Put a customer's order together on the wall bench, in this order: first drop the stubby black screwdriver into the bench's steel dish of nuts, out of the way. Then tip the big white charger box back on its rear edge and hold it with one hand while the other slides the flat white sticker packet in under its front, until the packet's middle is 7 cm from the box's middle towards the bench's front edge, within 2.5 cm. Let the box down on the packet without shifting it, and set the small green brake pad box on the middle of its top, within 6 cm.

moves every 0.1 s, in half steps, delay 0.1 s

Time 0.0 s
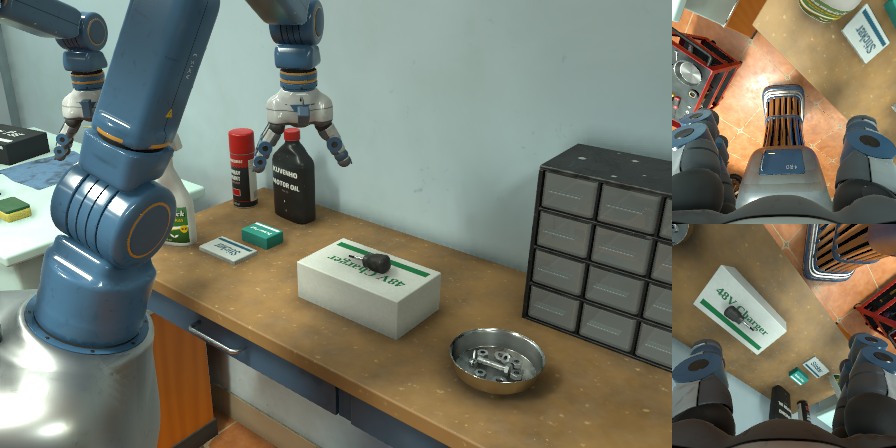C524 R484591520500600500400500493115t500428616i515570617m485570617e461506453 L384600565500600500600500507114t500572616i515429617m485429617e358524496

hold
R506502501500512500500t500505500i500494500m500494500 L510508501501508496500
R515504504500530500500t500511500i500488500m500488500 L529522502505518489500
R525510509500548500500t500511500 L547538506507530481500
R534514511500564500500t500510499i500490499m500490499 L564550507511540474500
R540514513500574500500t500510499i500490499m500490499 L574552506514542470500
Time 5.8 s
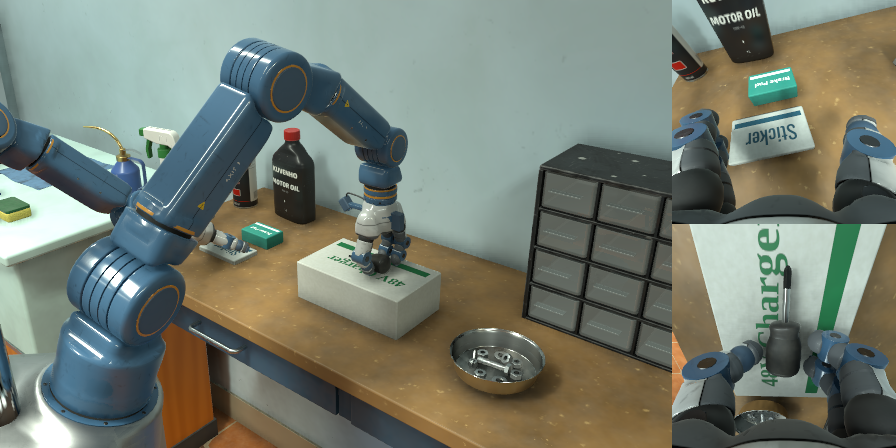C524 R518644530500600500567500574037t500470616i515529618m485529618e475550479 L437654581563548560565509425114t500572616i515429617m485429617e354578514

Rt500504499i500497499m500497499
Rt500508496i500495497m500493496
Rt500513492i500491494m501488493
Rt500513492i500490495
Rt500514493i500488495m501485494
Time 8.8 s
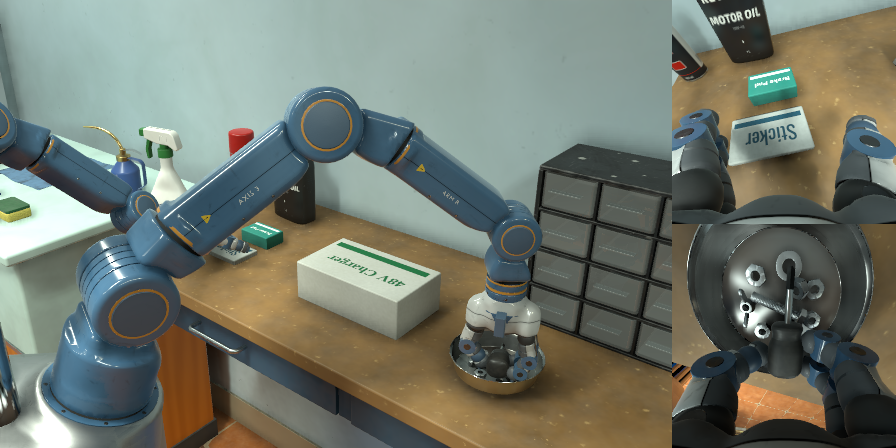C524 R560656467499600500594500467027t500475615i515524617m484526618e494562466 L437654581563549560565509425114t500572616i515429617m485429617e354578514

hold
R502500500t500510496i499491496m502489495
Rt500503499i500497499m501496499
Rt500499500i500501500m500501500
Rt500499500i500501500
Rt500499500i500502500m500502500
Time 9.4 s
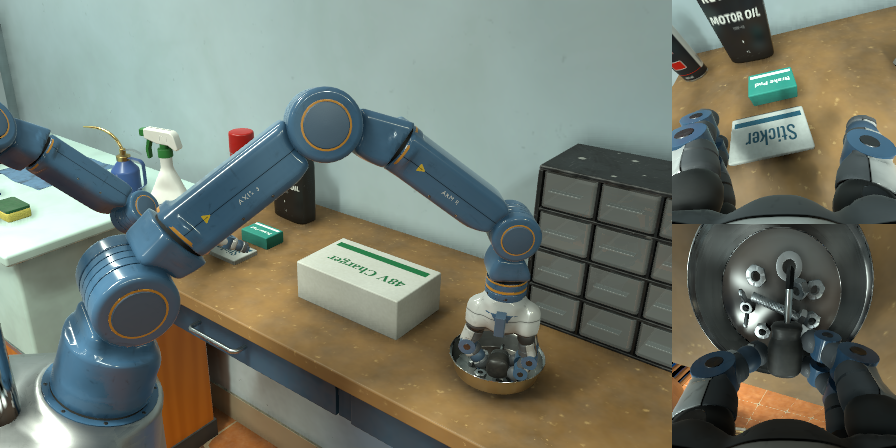C524 R560656467500600500594500467029t500474616i516525617m484527618e494562466 L437654581563549560565509425114t500572616i515429617m485429617e354578514

Rt500498500i500502500m500503500
Rt500499499
Rt500499499
Rm499503500
hold
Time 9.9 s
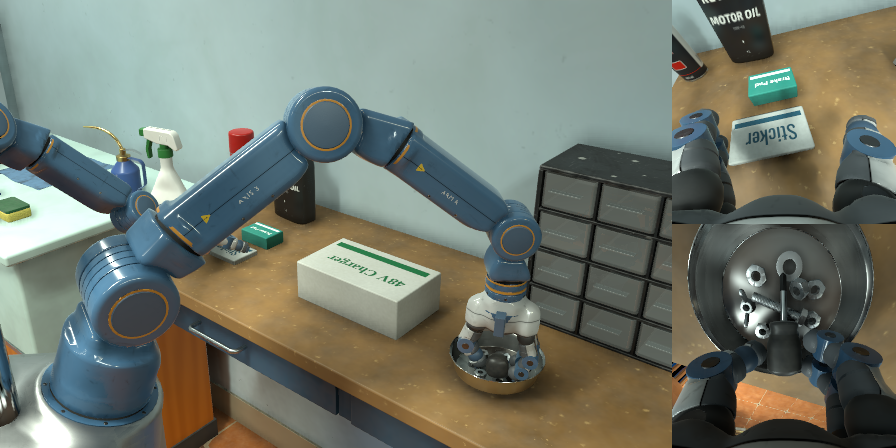C524 R560656467500600500594500467033t500472615i516527617m485528618e494562466 L437654581563549560565509425114t500572616i515429617m485429617e354578514

hold
hold
hold
R500488498t500496501i500504500m499506501
R500474498t500490501i500510500m499513500
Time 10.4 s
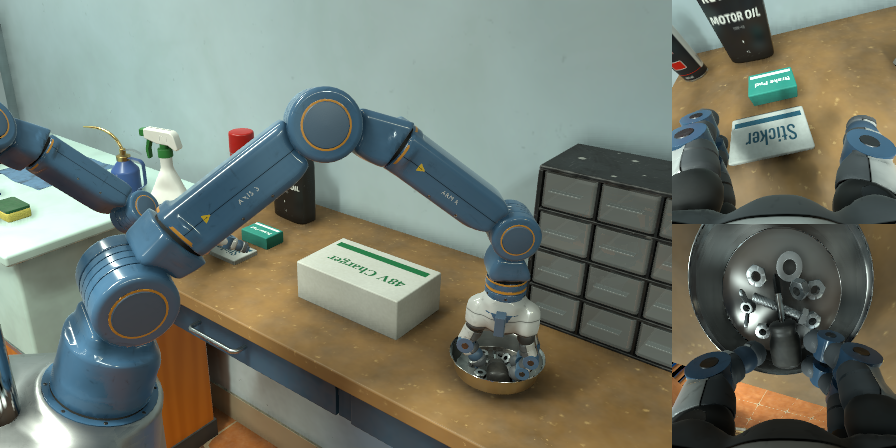C524 R560656467500600500594500467034t500471615i516527617m485529617e494562466 L437654581563549560565509425114t500572616i515429617m485429617e354578514

R500458500502496500500t500485501i500515500m499518500
R497446505502492498500t500481500i500519500m500517499
R484440518500478498500t500480500i500520500m501517500
R469442535500464498500t500479500i500521500m501517500
R451462557500458498500t500480500i500521500m501519500
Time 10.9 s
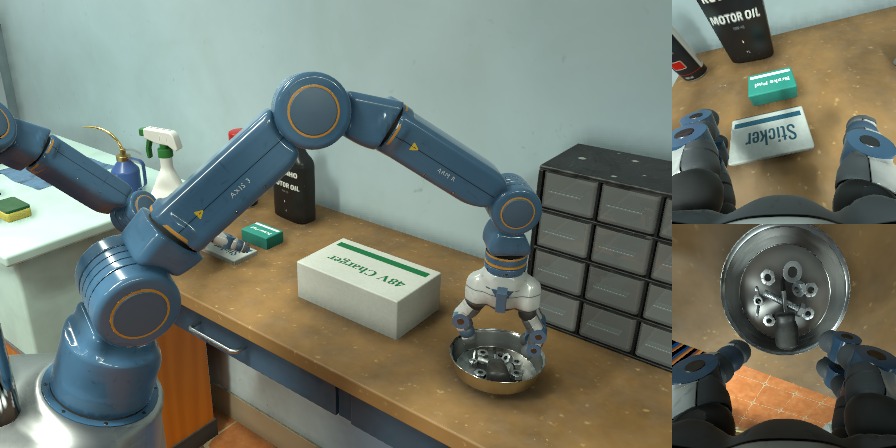C524 R559644469501600500597499475070t500454616i516544618m484547618e489556464 L437654581563548560565509425114t500572616i515429617m485429617e354578514

R440488575502458498500t500481500i500518500m500518500
R435500582502460498500t500488500
R433502582500460498500t500493499i500508499m500507499
R433502582500460498500t500497499
R433502582502460498500
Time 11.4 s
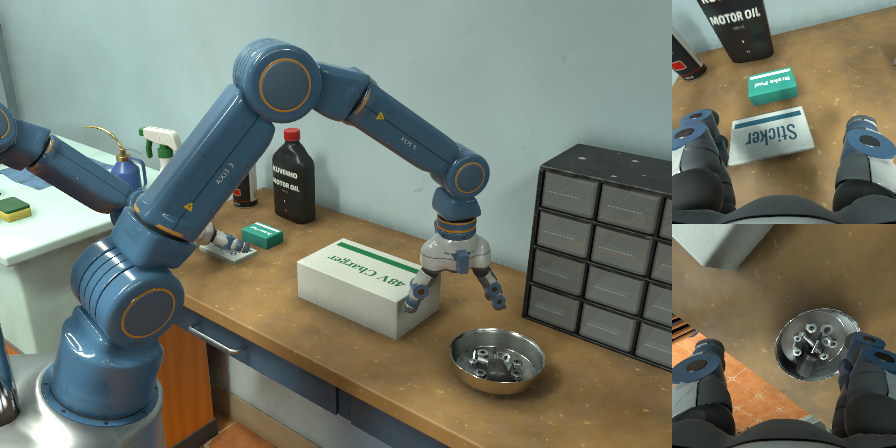C524 R543640489503600501599497514115t500430616i516568618m485570618e479547465 L437654581563549560565509425114t500572616i515429617m485429617e354578514

R433502582502460498500
R433500582501462496500
R433500582502462498500
R433500582502460498500
R434502580502460498500
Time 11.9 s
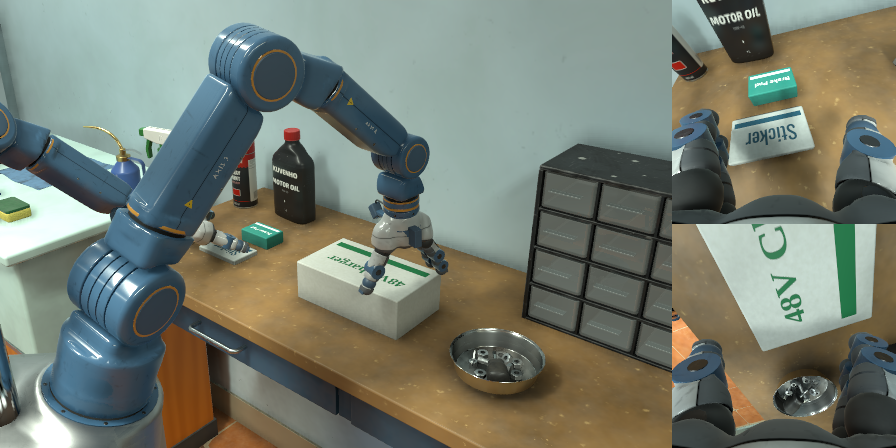C524 R525640512505600504587494549115t500428616i516570617m485570617e473544468 L437654581563548560565509425114t500572616i515429617m485429617e354578514

R436502576502462498500
R448500562500470498500
R466500543500480498500
R483500521502490500500
R495500505
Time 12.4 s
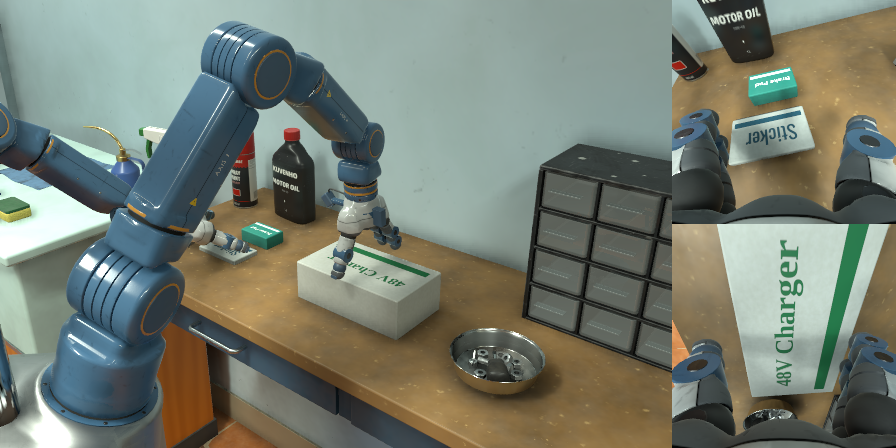C524 R510641530506600506567492573115t500428616i516570617m485570617e470544474 L437654581563548560565509425114t500572616i515429617m485429617e354578514

R500498498500500500500
hold
hold
Rt500497498i500506497m500506497
Rt500496497i500506496m500506496
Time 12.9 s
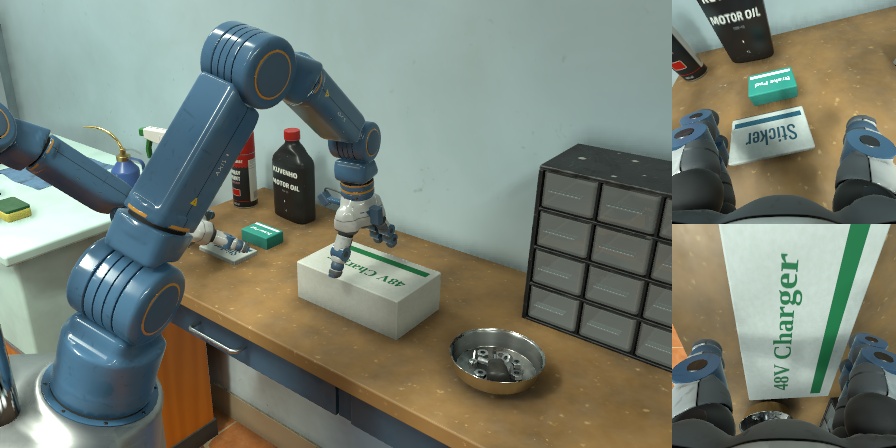C524 R510641531506600506566491574115t500428616i516570617m485570617e470544474 L437654581563549560565509425114t500572616i515429617m485429617e354578514

hold
R500500500t500500499i500505496m500505496
Rt500503501i500507495m500507495
Rt500505502i500508495m500508495
Rt500506502i500506496m500506496
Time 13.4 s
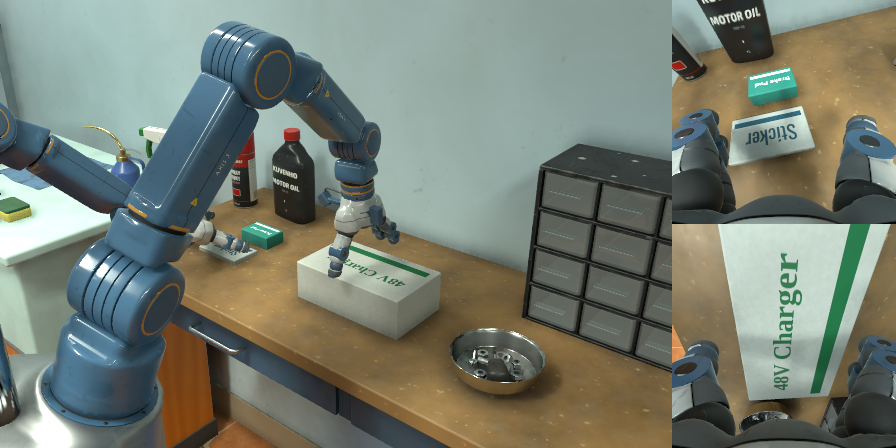C524 R510641531506600506566491574115t500427614i516578612m485578612e470544474 L437654581563549560565509425114t500572616i515429617m485429617e354578514

Rt500505501m500504497
Rt500505501
Rt500504501
Rt500503500
Rt500502500
Lt500505497i500497498m500497498
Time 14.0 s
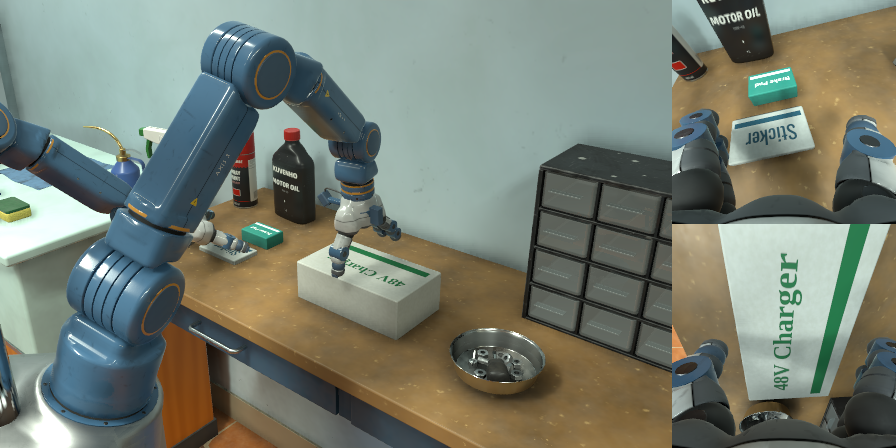C524 R510641531506600506566491574115t500435616i516583609m485583609e470544474 L437654581563549560565509425114t500572616i515429617m485429617e354578514

Lt500506496i500504502
Lt500506496i500506503m500496498
Lt500505496i500503501m500496497
Lt500503498i500506502m500496497
Lt500501500i500507502m500497498
Lt500499501
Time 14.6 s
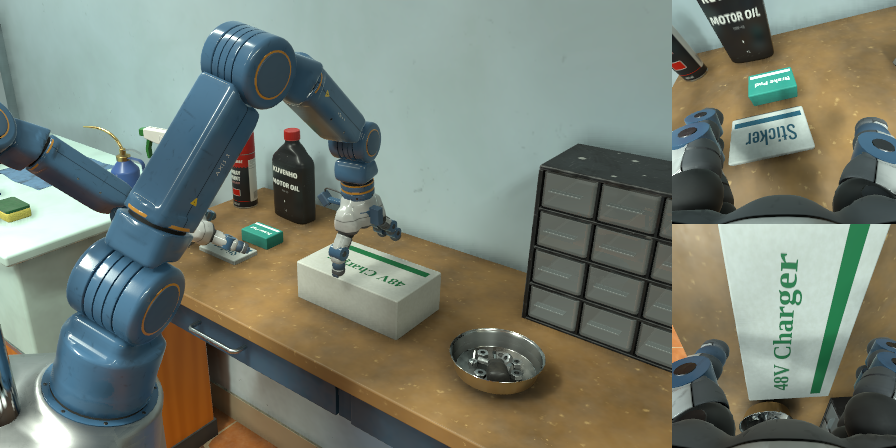C524 R510641531506600506566491574115t500436616i516583609m485584608e470544474 L437654581563548560565509425114t500579611i515433619m485425615e354578514

Lt500500501i500507502
Lt500501499i500507502
Li500507502
Li500507501
Li500507501
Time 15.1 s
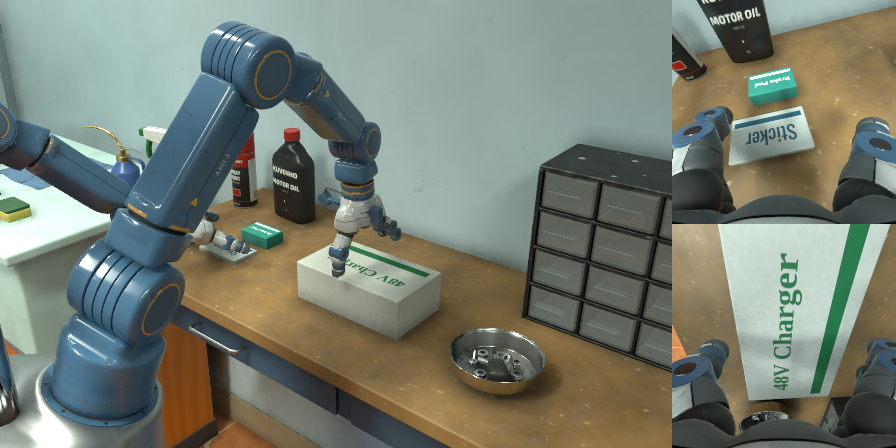C524 R510641531506600506566491574115t500436616i516583609m485584608e470544474 L437654581563549560565509425114t500579611i515442622m485423613e354578514

Lt500499501i500507501
R500502498 Li500507500
R499512496 Li500507500
R497526494 Lt500501499i500507500
R495532495 Lt500501499i500507500
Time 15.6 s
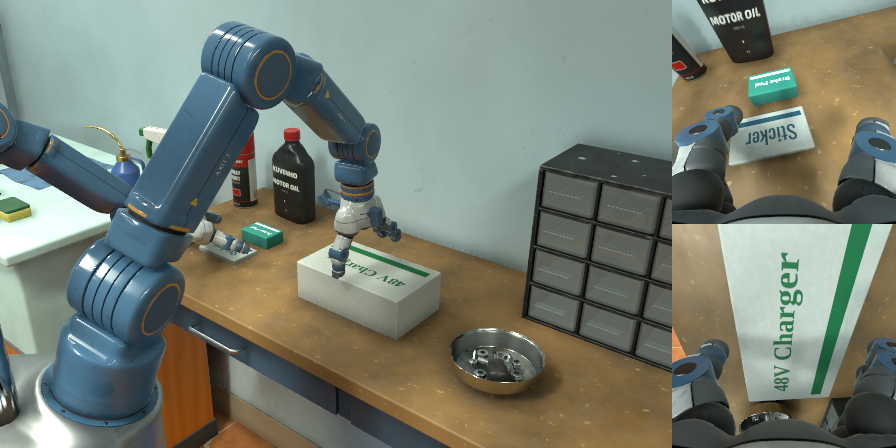C524 R510642531506600506566491574115t500436616i516583609m485584608e470545474 L437654581563548560565509425114t500579611i515452622m485423613e354578514

R495534495 Li500507500
R495534493 Lt500500501i500507500
R495534493 Lt500499501i500507499
R495530495 Li500507499
R495532495i499499500 Lt500500499i500507499
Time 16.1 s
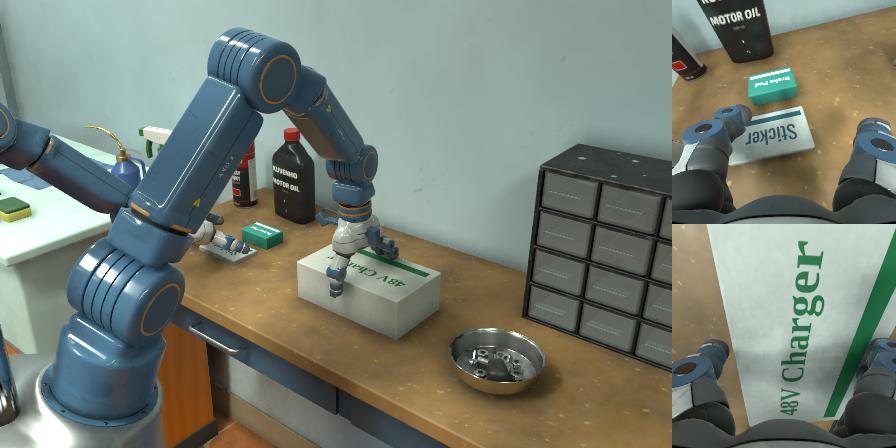C524 R508651529506600507566491574115t500436616i516584608m485585608e472547477 L437654581563548560565509425114t500580611i515461622m485423613e354578514

R497528496i499496503m500497503 Lt500501499i500507499
Rm500496503 Lt500501499i500506499
Ri500496503m500496503 Lt500499501i500506498
Li500506498
Rt500507500 Li500506498
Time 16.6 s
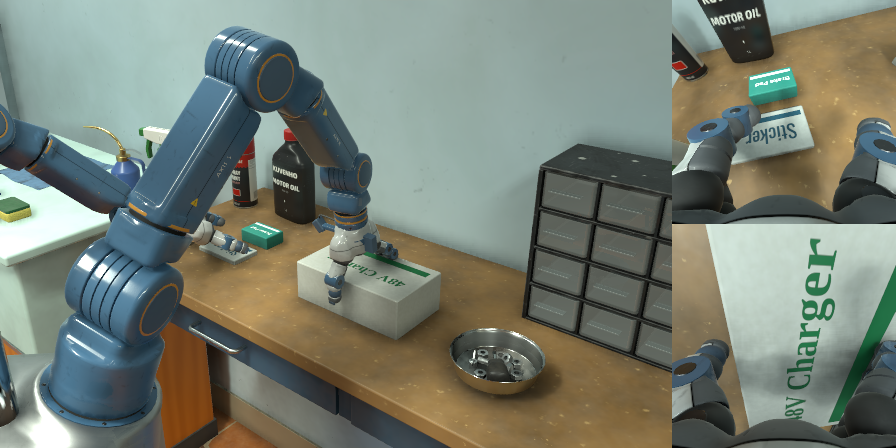C524 R508653529510599511566485574115t500436616i515588605m484588605e471546476 L436654580563548560565509425111t500580611i515469621m485423613e354578514

Rt500517503 Lt500501499i500506498
Rt500517502 Li500506498
Rt500517501 Li500505498
Rt500514499 Lt500500501i500505498
Rt500517499 Lt500498501i500505499
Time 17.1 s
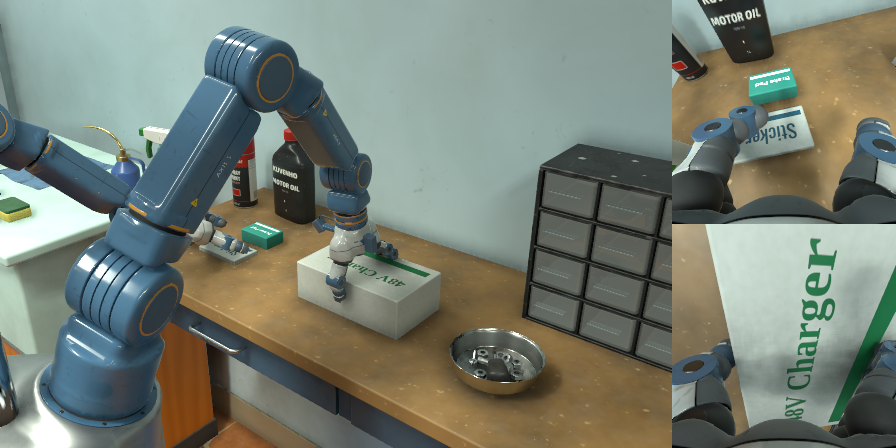C524 R508653529510599511566485574115t500449618i515588605m484588605e471546476 L436654580563548560565509425107t500580611i515477618m485423613e354578514

Rt500517498 Lt500498501i500504499
Lt500501500i500504499
Lt500499501i500504499
Li500504499
Lt500501499i500504498
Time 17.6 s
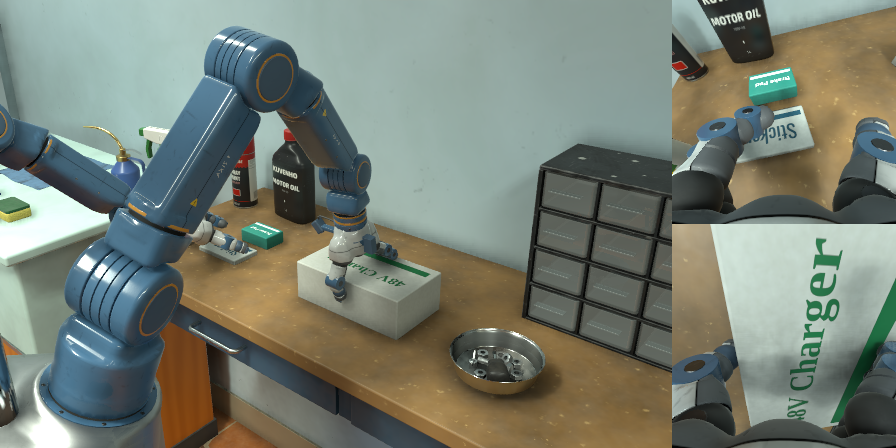C524 R507653528510599511566486574114t500452618i515589604m484589604e471546476 L436653580563548561565509425104t500579611i515482617m485423613e354578514

Li500504498
Li500504498
L503504506t500501500i500504499
R505516503488500512500 L499512520t500499501i500504499
R505514505484500514500 L497522537i500504499
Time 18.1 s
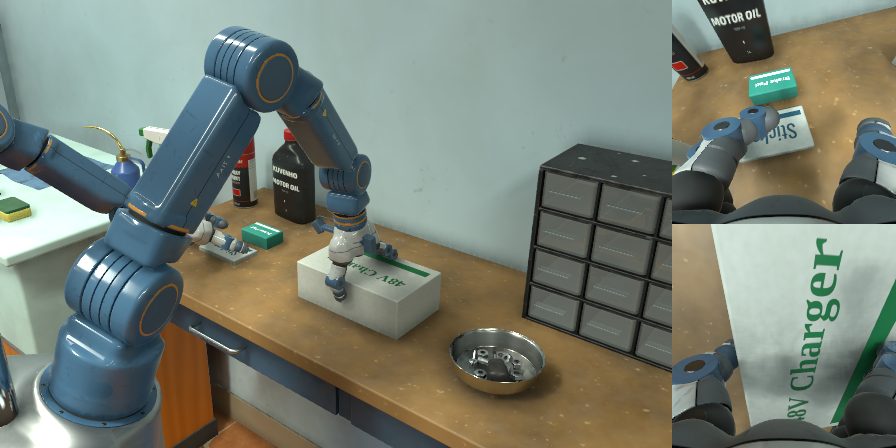C524 R507653528510599511566486574114t500452618i515589604m484589604e471546476 L436654581563548561565509425102t500580610i515487615m485423613e354578514

R507510507480500515500 L497534539t500501500i500504498
R509508509476500517500 L498544533i500504498
R509506509474500520500 L501544522i500504497
R509506509475498522500 L503536510i500504498
R509506509477498521500 L503522504i500504498
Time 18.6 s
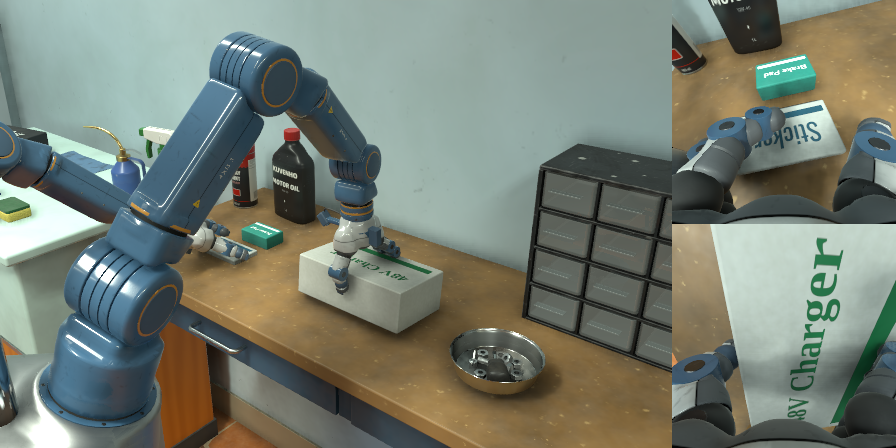C524 R509650530503600502567497574114t500452617i515589604m484589604e473549479 L435662588563548560565509425100t500580610i515492613m485423613e353589518

R509508509476500519500m500495503 Li500504498
R507510507478500517500i500495504m500495504 Li500504498
R507514507482500517500m500496503 Li500504498
R505518503486500514500 L505504503i500504497
R504520501487500510500 Li500504497
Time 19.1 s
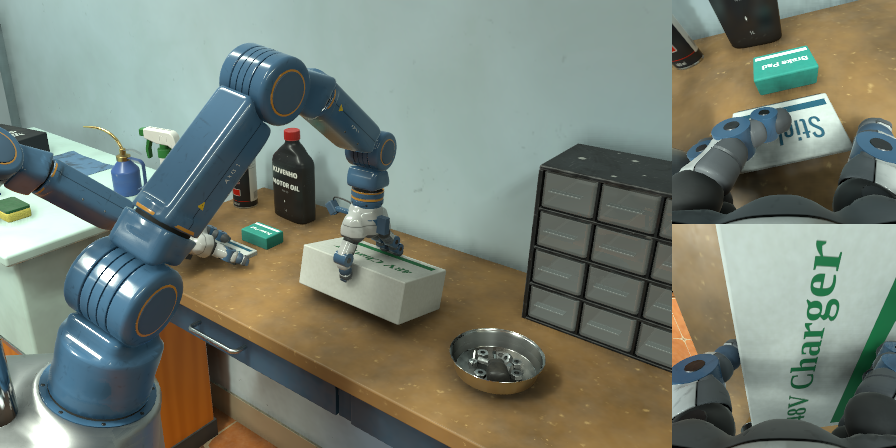C524 R510647532493599493566510574113t500453617i515589604m484589604e475553484 L435665588563548561565509425097t500580610i515497610m485423613e353591519

Li500504497
hold
Li500503497
Li500503497
L505504503i500503497
L507504505i500503498
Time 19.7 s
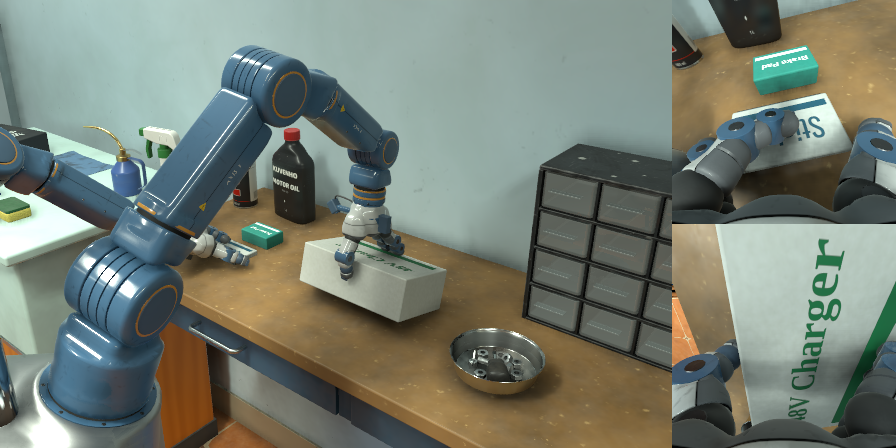C524 R511647532492599492566511574113t500454617i515589604m484589604e475554484 L435665588563548561565509425095t500580610i515503605m485423613e353591519

Li500503498
Li500503498
Li500503498
Li500503498
Lt500497502i500503498m500504503
Lt500495503i500503497m500505503
Lt500498501i500503497
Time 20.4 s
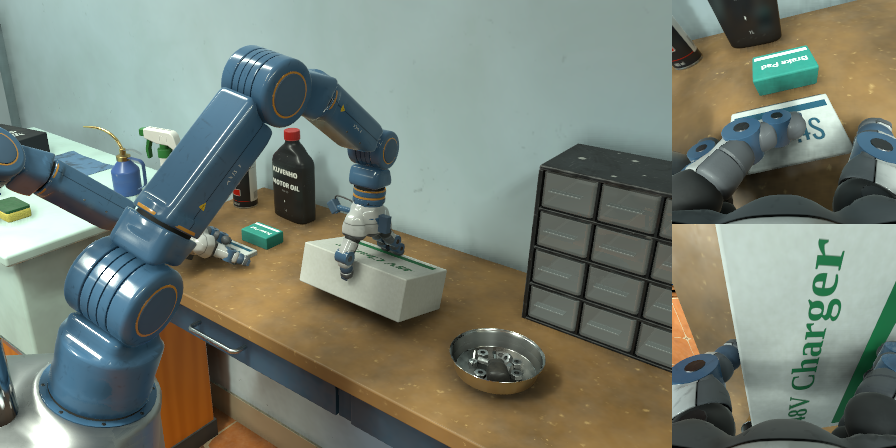C524 R511647532492599492566511574113t500454617i515589604m484589604e475554484 L435665589563548561565509425092t500580610i515508602m485423614e353591519

Lt500499501i500503497m500502501
Lt500499501i500503497
Li500503497
Lt500501499i500503497
Lt500503498i500503497
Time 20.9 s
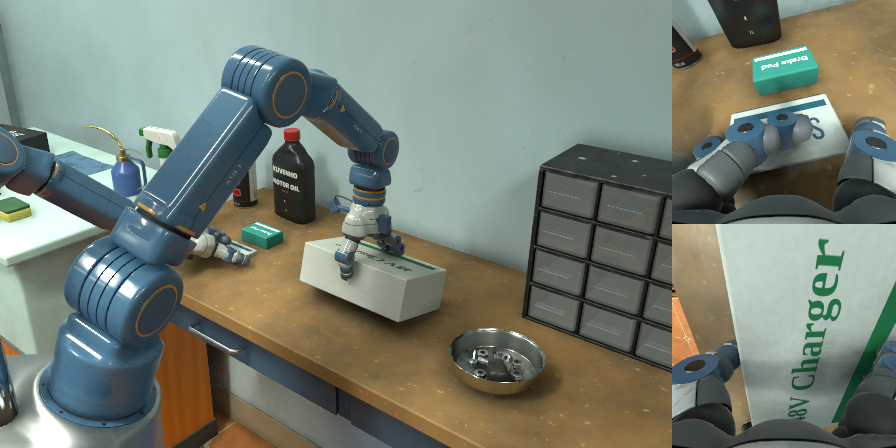C524 R511647532492599492566511574113t500454617i515589604m484589604e475554484 L435665589563548561565509425084t500577613i515512597m485427616e353591519

Lt500502498i500503496
Lt500500499i500503496
Lt500499500i500503496
Lt500497502
Lt500495503i500503497
L508504497i500503497
L517504477t500497501i500503496
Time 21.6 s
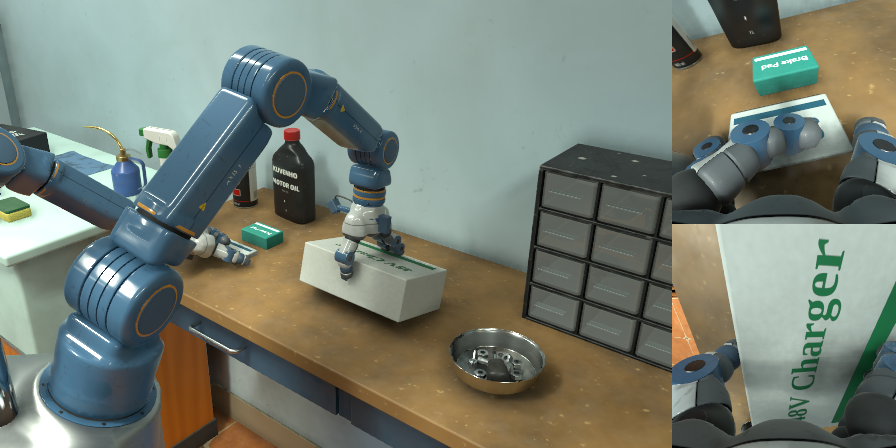C524 R511647532492599492566511574113t500454617i515589604m484589604e475554484 L435665589563548561565509425082t500576612i515517592m485427616e353591519

L530502453
L541502432t500499500m500499499
L549502416500500502500t500497501
L550504412t500497501
L550504412t500496501
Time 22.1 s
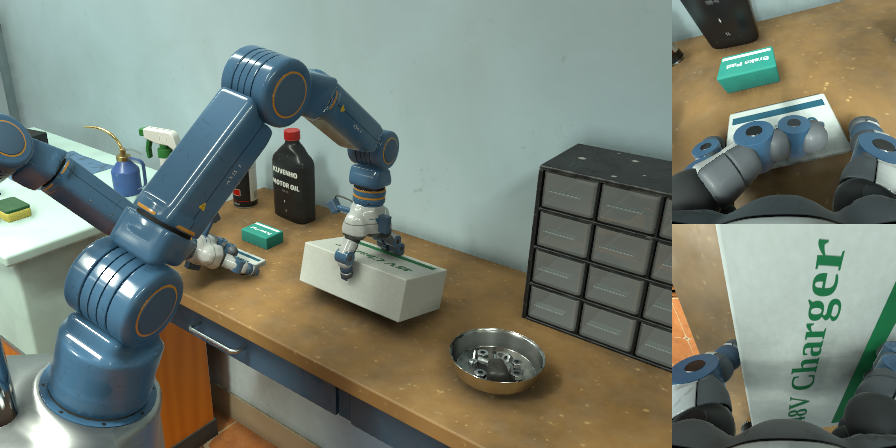C524 R511647532492599492566511574113t500454617i515589604m484589604e475554484 L443665574563548561565510424077t500573614i515519589m485426615e360585516

L553504414
L555502414t500496501
L559502415t500496501
L563504418t500495501
L568504422
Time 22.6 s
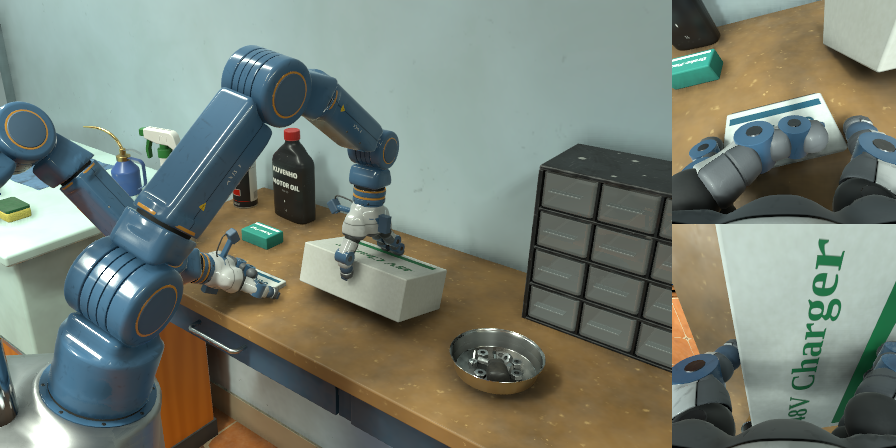C524 R511647532492599492566511574113t500454617i515589604m484589604e475554484 L456665549563548561565510425073t500568615i515520589m485425614e374579508

L570502426t500495501
L575504429t500495501
L579502432t500494501e568506454
L580502436t500494501e566508450
L581502440t500494501e560514451
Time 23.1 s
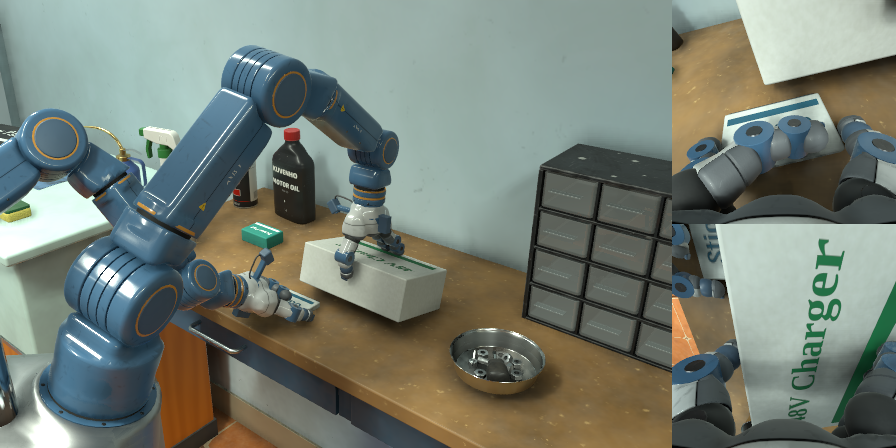C524 R511647532492599492566511574113t500454617i515589604m484589604e475554484 L474665528563548561565510425069t500563616i515520589m485423613e392579497

L576504453e552518456
L571504470
L559502490
L547502506
L541502517
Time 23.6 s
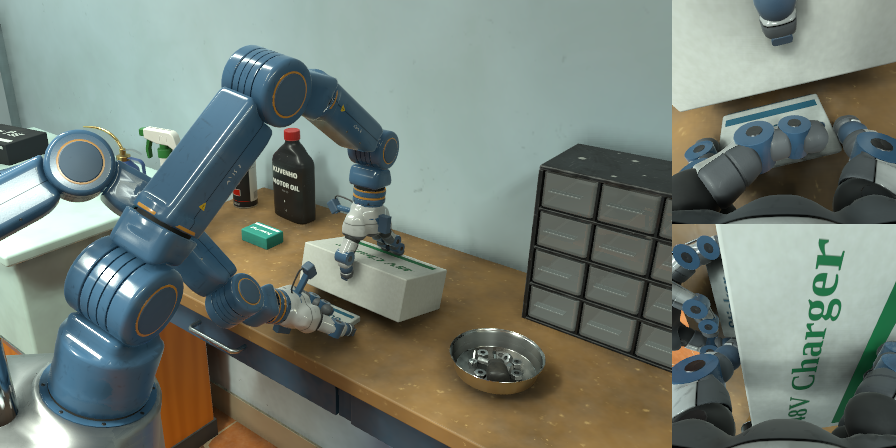C524 R511647532492599492566511574113t500454617i515589604m484589604e475554484 L493665516563549561565510425066t500560616i515520589m485422612e405584486

L533502518
L520504511
hold
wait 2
Lt500497502m500497498
Lt500500501
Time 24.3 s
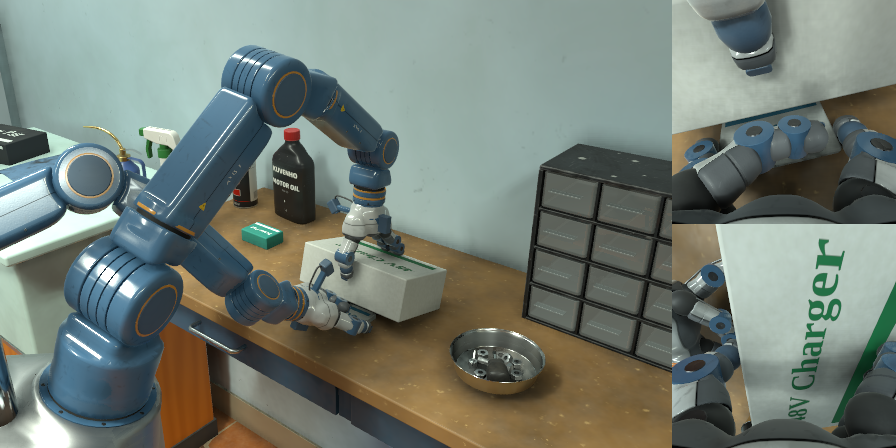C524 R511647532492599492566511574113t500454617i515589604m484589604e475554484 L499665518563548561565510425066t500559616i515520589m485422612e408587484

Lt500497502
Lm500498498
Lt500497502m500498498
Lt500499501
Lt500501501m500500499
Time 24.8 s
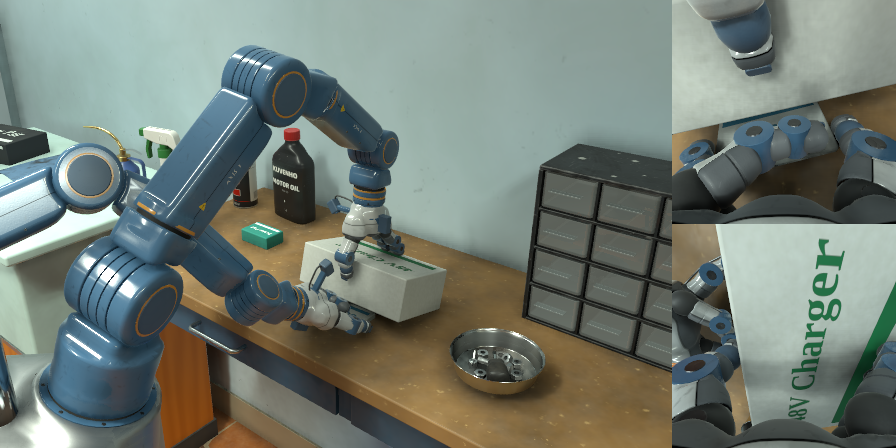C524 R511647532492599492566511574113t500454617i515589604m484589604e475554484 L499665518563548561565510424066t500558618i515520589m485418610e408587485

Lt500505499m500501501
Lt500509498
Lt500509497
Lt500508497
Lt500505498
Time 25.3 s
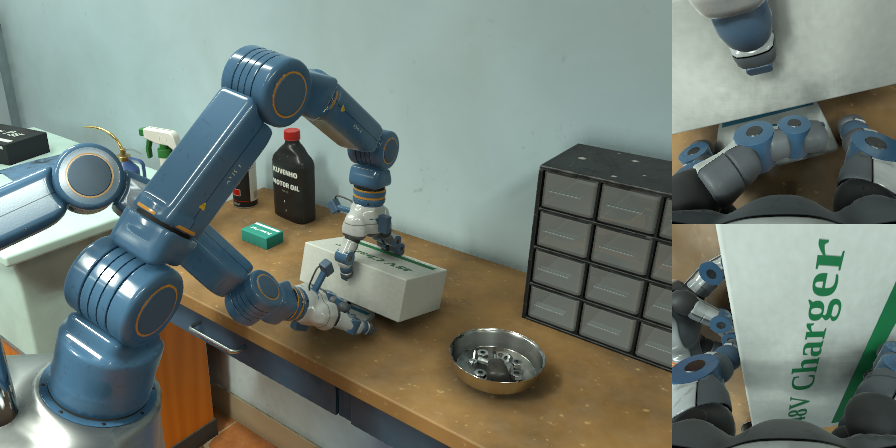C524 R511647532492599492566511574113t500454617i515589604m484589604e475554484 L499665518563548561565510425074t500565617i515520589m485418610e408587485

L502498502t500502500
L490484489t500501500
L475468477t500501500
L452460472t500503499
L432458475
